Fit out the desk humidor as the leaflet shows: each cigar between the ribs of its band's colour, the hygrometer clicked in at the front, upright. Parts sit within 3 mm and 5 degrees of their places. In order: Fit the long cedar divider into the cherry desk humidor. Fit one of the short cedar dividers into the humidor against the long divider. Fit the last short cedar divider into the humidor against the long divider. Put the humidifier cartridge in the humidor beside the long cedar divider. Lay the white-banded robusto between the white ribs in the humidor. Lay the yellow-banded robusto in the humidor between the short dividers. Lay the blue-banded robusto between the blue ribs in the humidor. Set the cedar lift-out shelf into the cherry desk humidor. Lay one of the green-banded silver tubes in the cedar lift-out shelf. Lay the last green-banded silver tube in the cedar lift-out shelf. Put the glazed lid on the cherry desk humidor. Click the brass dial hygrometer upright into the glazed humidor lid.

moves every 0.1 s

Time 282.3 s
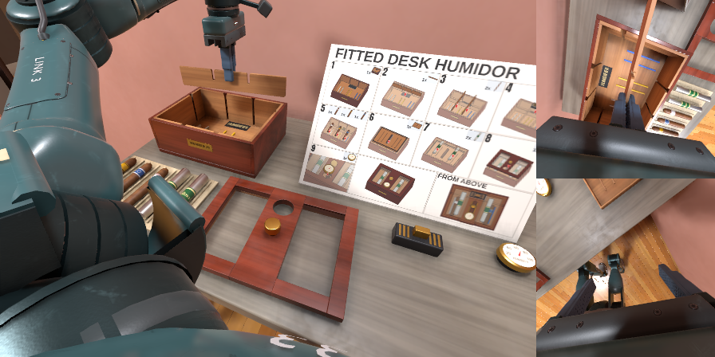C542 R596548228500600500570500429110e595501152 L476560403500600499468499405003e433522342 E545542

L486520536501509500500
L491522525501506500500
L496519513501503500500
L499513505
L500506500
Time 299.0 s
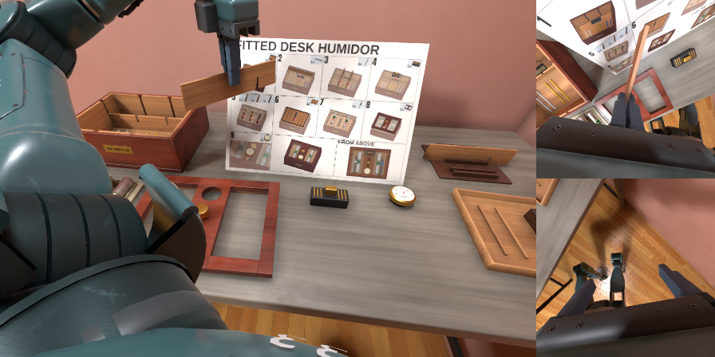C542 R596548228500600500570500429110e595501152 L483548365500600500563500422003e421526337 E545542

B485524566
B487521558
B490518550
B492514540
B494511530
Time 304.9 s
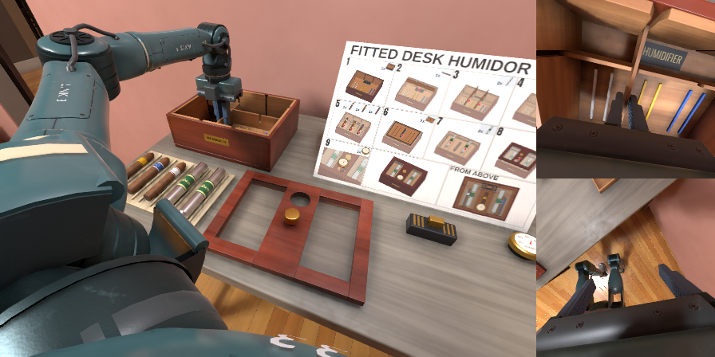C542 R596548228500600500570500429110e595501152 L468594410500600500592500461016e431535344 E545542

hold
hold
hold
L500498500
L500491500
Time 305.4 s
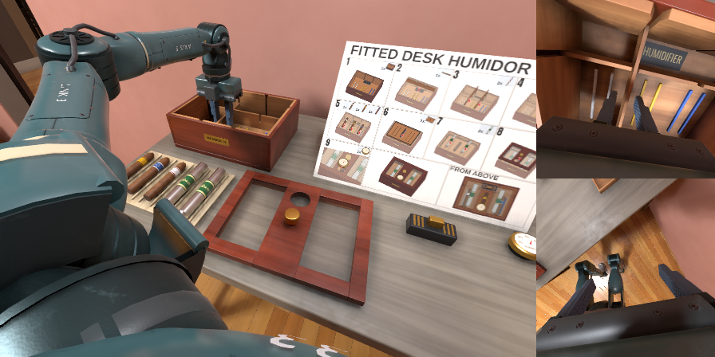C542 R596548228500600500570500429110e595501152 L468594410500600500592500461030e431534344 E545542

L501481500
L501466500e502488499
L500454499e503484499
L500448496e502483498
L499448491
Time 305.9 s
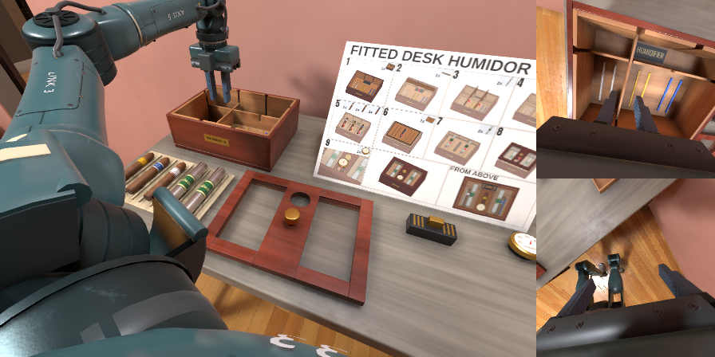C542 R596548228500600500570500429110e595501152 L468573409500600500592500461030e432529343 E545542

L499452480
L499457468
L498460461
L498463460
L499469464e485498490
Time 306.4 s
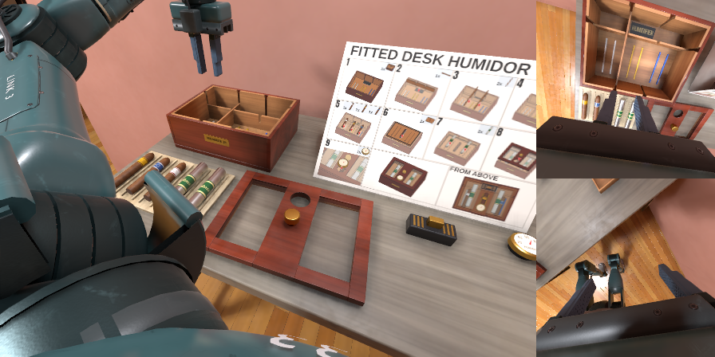C542 R596549228500600500570500429110e595501152 L467551392500600501592500461030e423527339 E545542

L499474469e488489489
L500477473e489483487
L500480478e491481487
L499486484e494486491
L499493492e497494495
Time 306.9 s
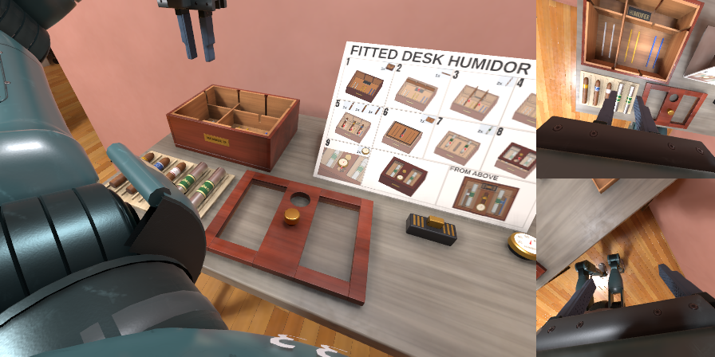C542 R596548228500600500570500429110e595501152 L466541380500600500592500461030e418520333 E545542

L500498497
hold
hold
B500499499
B502498493
B504495484
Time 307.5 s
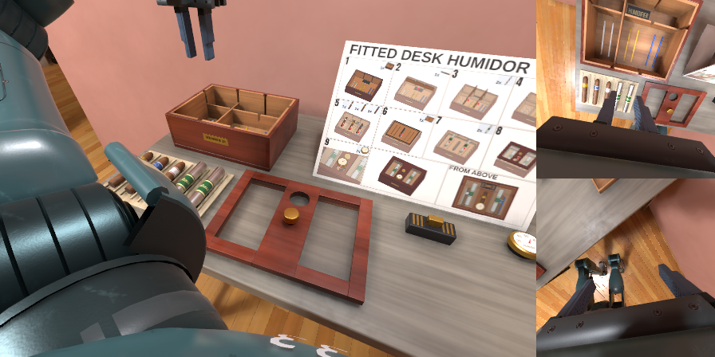C542 R596548228500600500570500429110e595501152 L466541380500600500592500461030e418519333 E545542

B507492472
B510489462
B512486453
B514483444
B516480436
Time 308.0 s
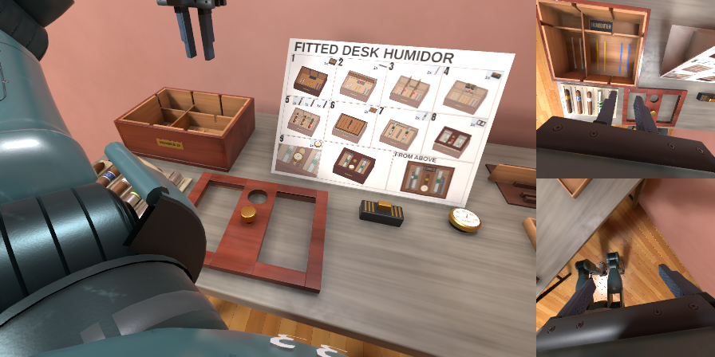C542 R596548228500600500570500429110e595501152 L466541380500600500592500461030e418519333 E545542

B517479430
B518477425
B519476421
B520475418
B520474417
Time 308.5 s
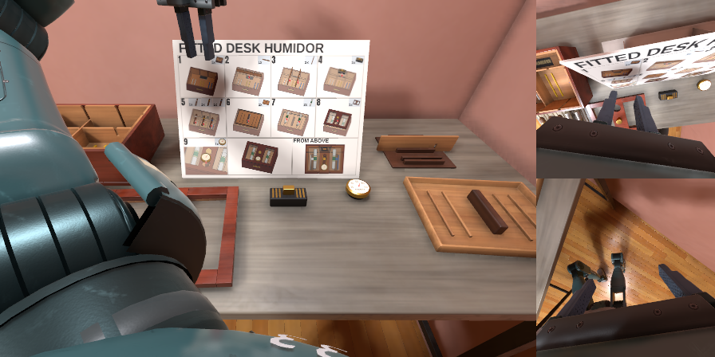C542 R596548228500600500570500429110e594501152 L466541380500600500592500461030e418519333 E545542

B520474417
B520475419
B519476421
B518478426
B516479432
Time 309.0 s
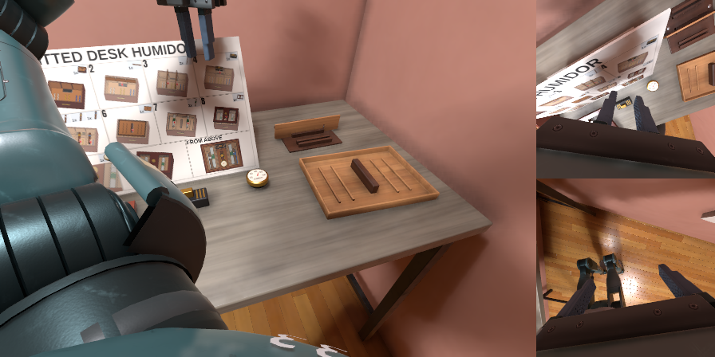C542 R596548228500600500570500429110e594501152 L466541380500600500592500461030e418519333 E545542

B515481439
B513484447
B511487456
B509490466
B507493476
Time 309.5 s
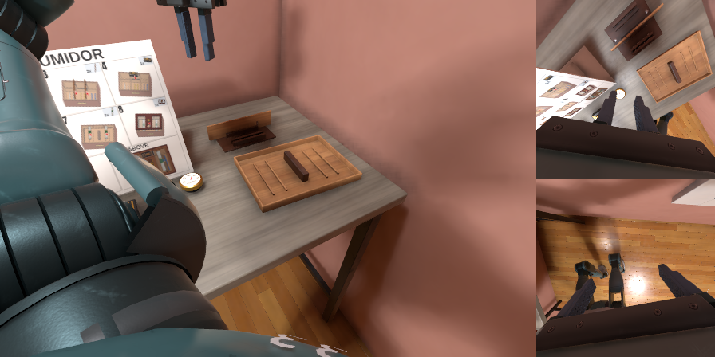C542 R596548228500600500570500429110e594501152 L466541380500600500592500461030e418519333 E545542

B504496486
hold
hold
hold
hold
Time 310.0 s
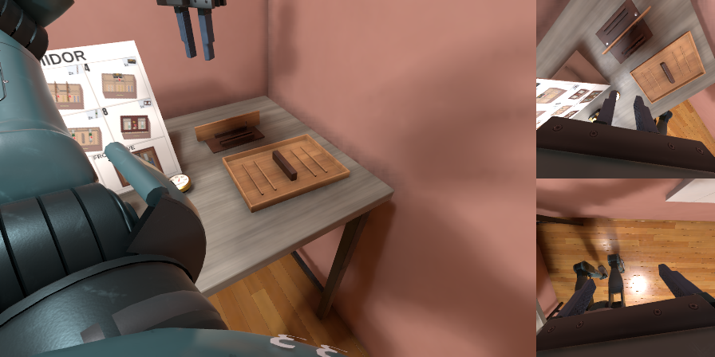C542 R596548228500600500570500429110e594501152 L466541380500600500592500461030e418519333 E545542

hold
L501506505500503500500
L502513511500506500500e503508505
L503523520500511500500e507511509
L504530526500515500500e509512510
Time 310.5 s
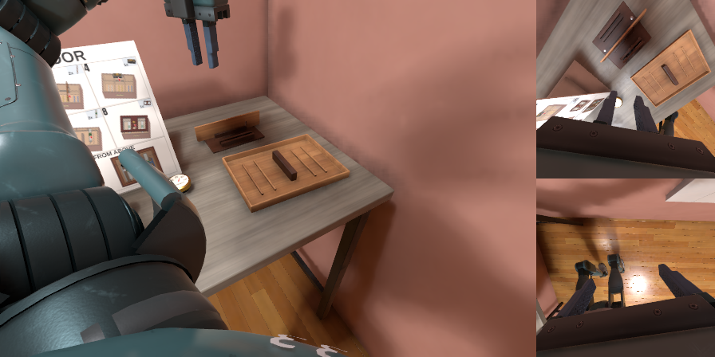C542 R596548228500600500570500429110e594501152 L467547386500600500587500451030e419521335 E545542

L505535531500517500500e511509510
L505538533500518500500
L505539534501519500500
L506539534501520500500e519506511
L506538533501520499500
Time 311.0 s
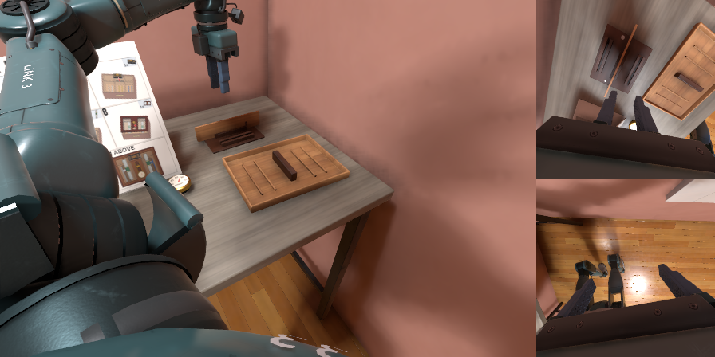C542 R596548228500600500570500429110e595501152 L470567403499600499565500424030e428524341 E545542

L506538532501518499500
L505535525501514500500e521509511
L503531516501509500500e514511509
L501522507
L500514502
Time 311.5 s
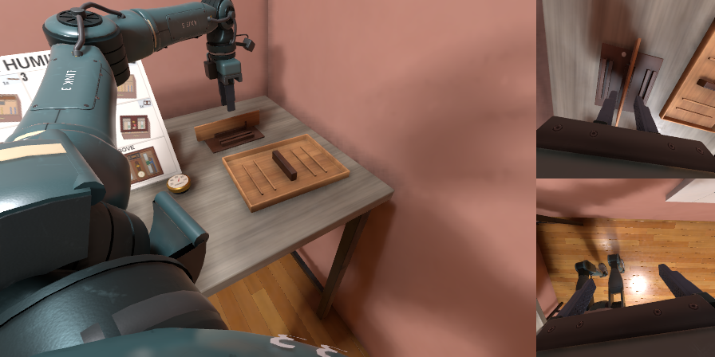C542 R596548228500600500570500429110e594501152 L472583412500600500551500414030e436529345 E545542

L501506500500500500500
L500503500
hold
hold
hold
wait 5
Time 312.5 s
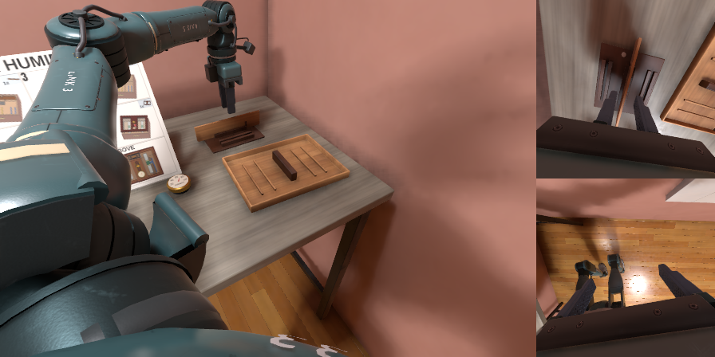C542 R596548228500600500570500429110e594501152 L472584412500600500551500414030e436530346 E545542

L498507499
L497515497500501500500
L497523498
L499524499
L500520499
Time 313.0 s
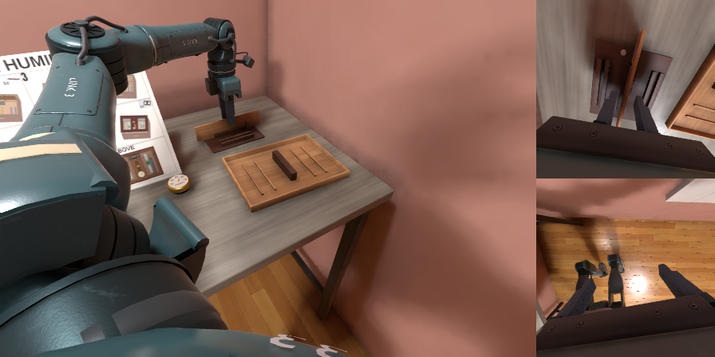C542 R596548228500600500570500429110e594501152 L471593411500600500550500413030e435532345 E545542

L500513500
L500506500
hold
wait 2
L500500500500500500470
hold
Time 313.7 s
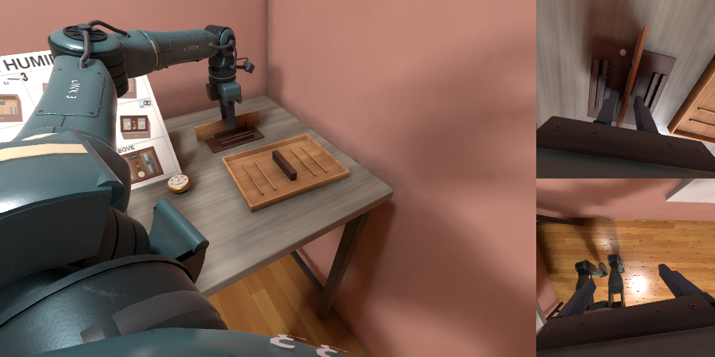C542 R596548228500600500570500429110e594501152 L471596411500600500550500413030e435533346 E545542

hold
hold
hold
hold
hold
hold
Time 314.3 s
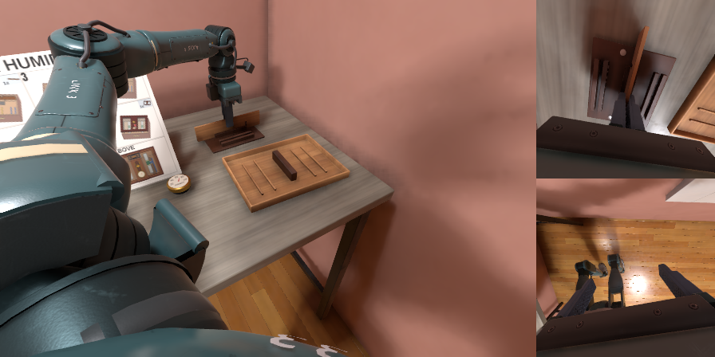C542 R596548228500600500570500429110e594501152 L471596411500600500550500413003e435533346 E545542

L500496500
L500488500
L500477498
L501467495
L503463486
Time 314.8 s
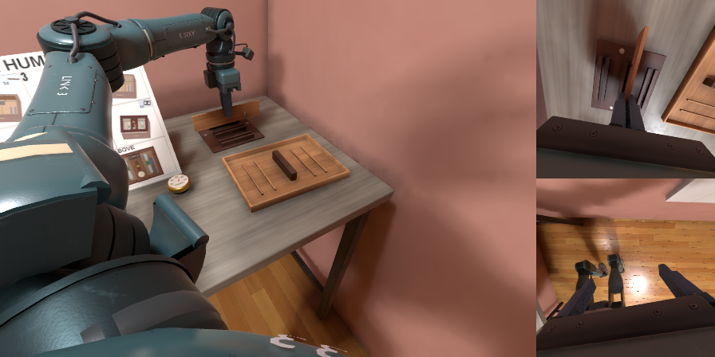C542 R596548228500600500570500429110e594501152 L471585410500600500550500413003e434531345 E545542

L505464472500500500500
L507468461
L508471456
L509474454
L509474453
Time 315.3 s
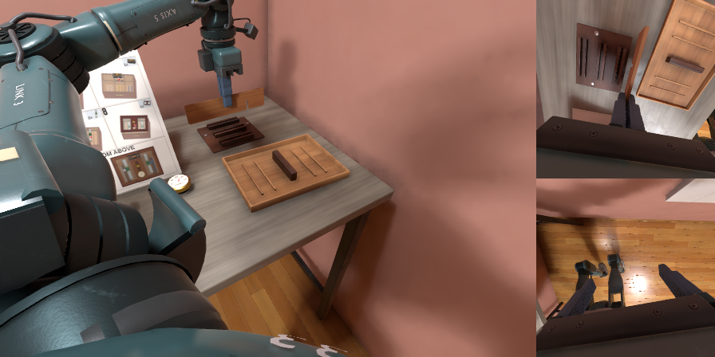C542 R596548228500600500570500429110e594501152 L475569389500600501550501413003e422531339 E545542

L508474453
L508474453
L509475453
L509474454e494495495
L509474455
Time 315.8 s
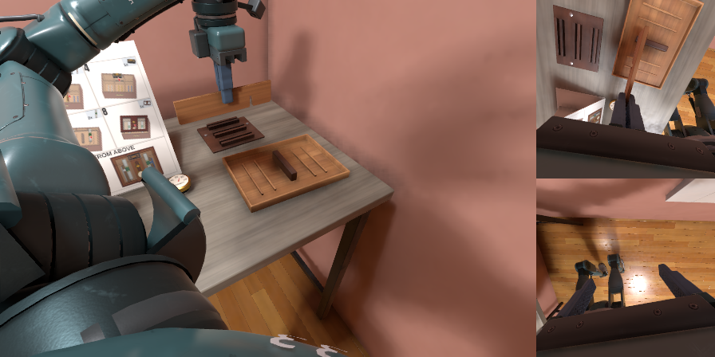C542 R596548228500600500570500429110e594501152 L479556365500600501550501414003e417532336 E545542

L509476456
L507480463e498487496
L505485473e497486495
L503490483e499490497
L502497492
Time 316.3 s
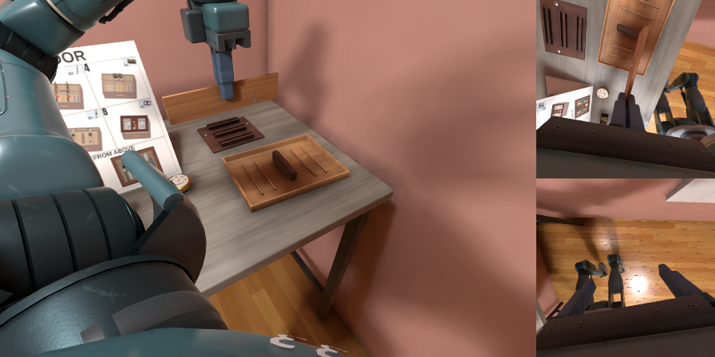C542 R596548228500600500570500429110e594501152 L481547350500600501550501414003e416527334 E545542

hold
hold
hold
B499501502
B498503509
B496507520
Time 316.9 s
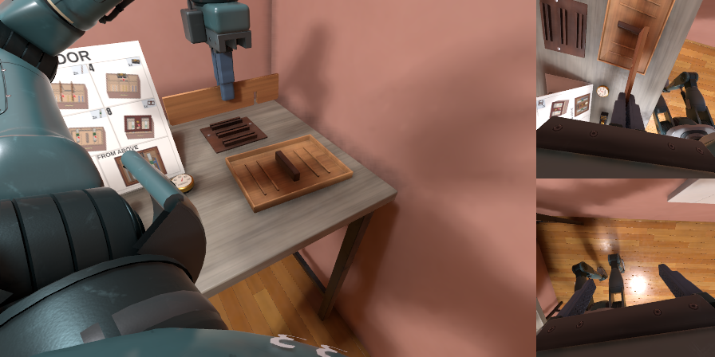C542 R596548228500600500570500429110e594501152 L482548350500600500550500414003e417527335 E545542

B494511531
B492515541
B489518550
B487521558
B486524565
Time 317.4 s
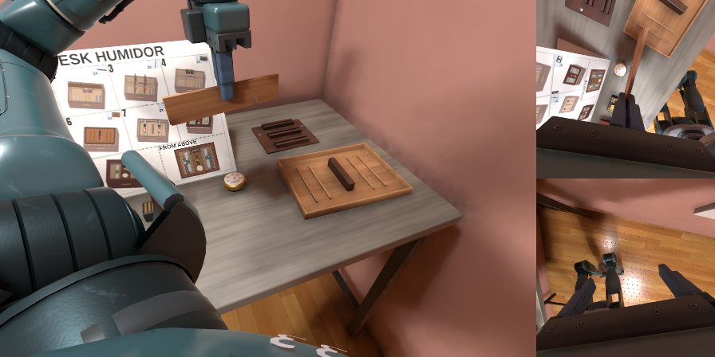C542 R596548228500600500570500429110e594501150 L482548350500600500550500414003e420527336 E545542

B485526572
B483527577
B482528580
B482529582
B482529583
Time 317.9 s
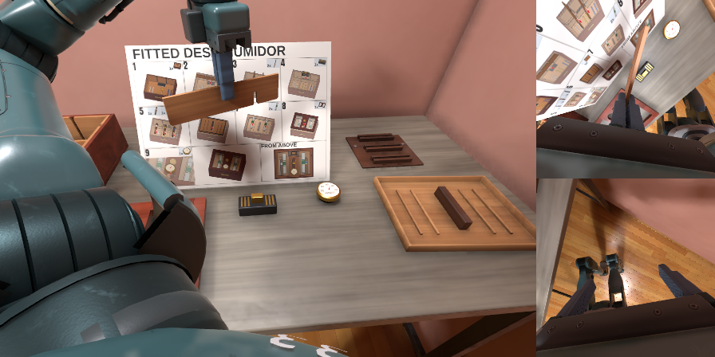C542 R596548228500600500570500429110e594501149 L482548350500600500550500414003e421527336 E545542

B481529582
B482528580
B483527577
B484525572
B486523566
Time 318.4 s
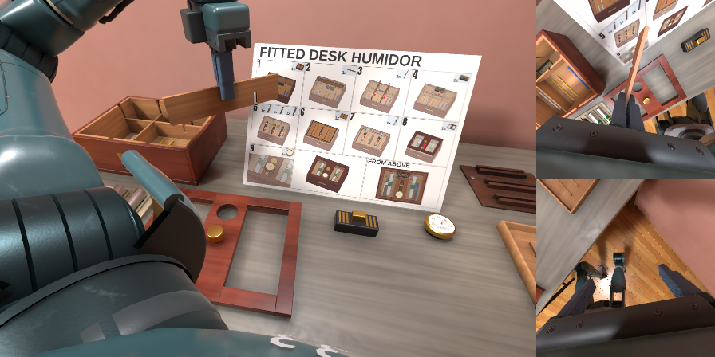C542 R596548228500600500570500429110e594501149 L482548350500600500550500414003e420527335 E545542

B488521559
B489518550
B491515541
B493511531
B496508521
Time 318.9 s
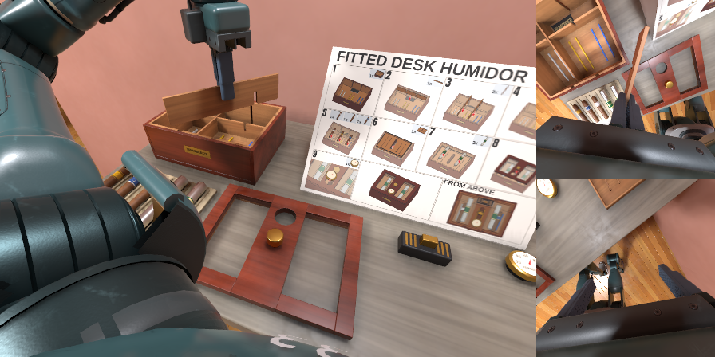C542 R596548228500600500570500429110e595501151 L482548350500600500550500414003e418527334 E545542

B498504511
hold
hold
hold
hold
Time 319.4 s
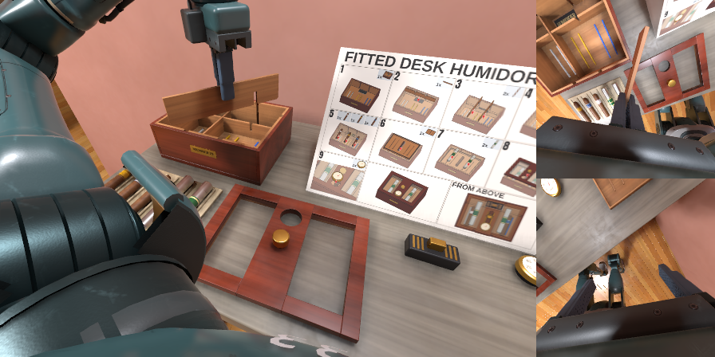C542 R596548228500600500570500429110e594501152 L482548350500600500550500414003e416527334 E545542

L500503508500496500500
L500507517500492500500
L500512530500486500500
L499516539500481500500
L499518546500478500500
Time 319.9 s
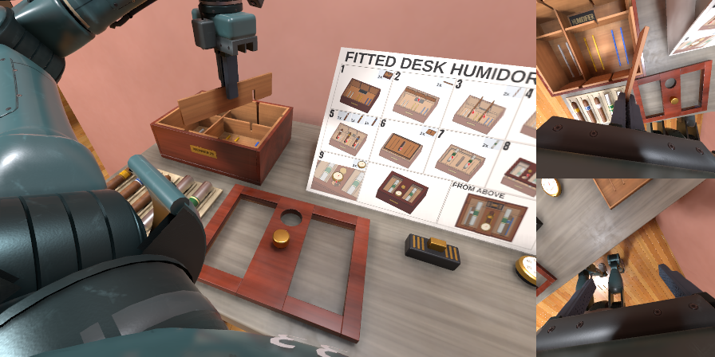C542 R596548228500600500570500429110e594501152 L481553363500600499568500427003e418527335 E545542

L500519549501477500500
L500520550501476501500
L500520549501477500500
L500522540501482500500
L500524528501487500500
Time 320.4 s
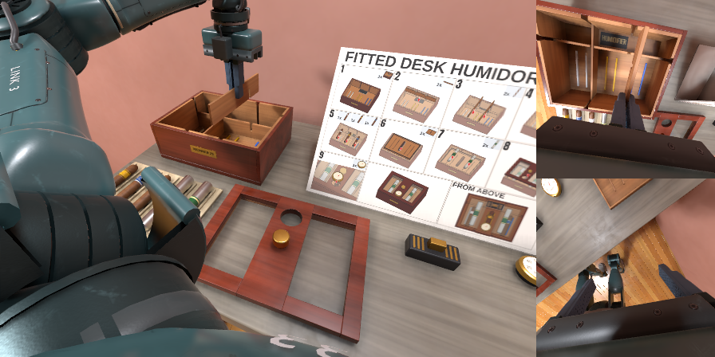C542 R596548228500600500570500429110e594501152 L481564387499600499590500457003e425524339 E545542

L500520514501493500500
L500514505
L500507500
hold
L500500500
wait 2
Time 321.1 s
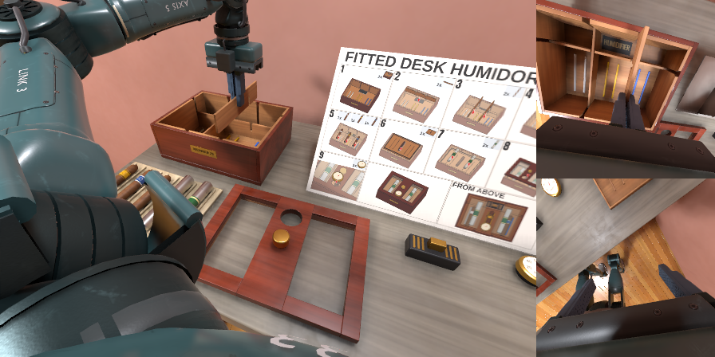C542 R596548228500600500570500429110e594501152 L481569389500600500592500461003e426526340 E545542

hold
hold
L501500500
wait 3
L502504500
L503508500
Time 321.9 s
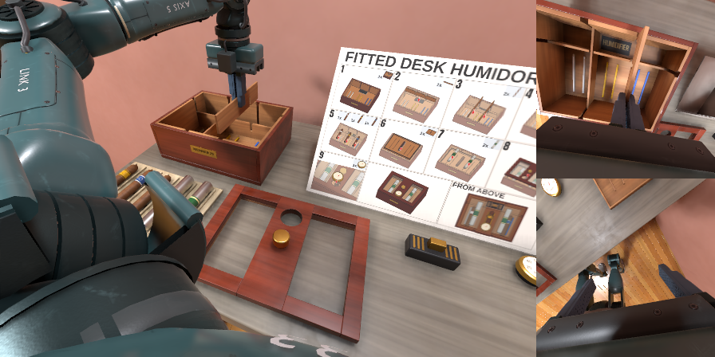C542 R596548228500600500570500429110e594501152 L482570389500600500592500461003e426526340 E545542

L502510500e500507502
L501511500e499510502
L500517500e498509501
L500523500e498506500
L500530500e497509500
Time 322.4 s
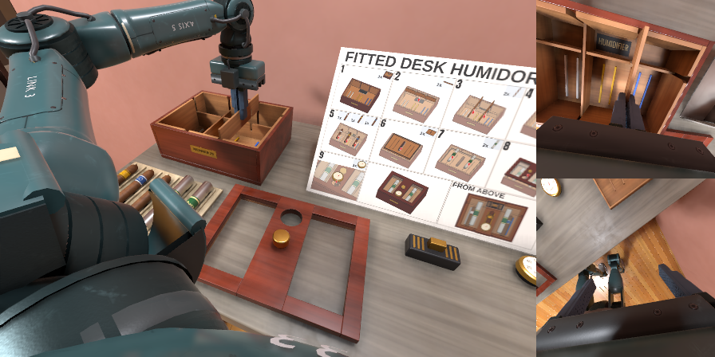C542 R596548228500600500570500429110e594501152 L483579389499600500592500461003e425529341 E545542

L500533500e496513500
L500532500
L500528500
L500520500
L500512499
